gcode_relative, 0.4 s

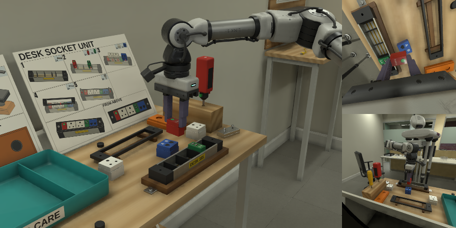R 688 251 910, 1 0 -100, 96 27 1, 40. Base. Camera -115 748 1281, 80 -48 -35, -51 -86 1

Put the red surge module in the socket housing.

G91 G1 X-70.7 Y59.7 Z-6.8 A0.0 B0.1 C3.6 S30.7
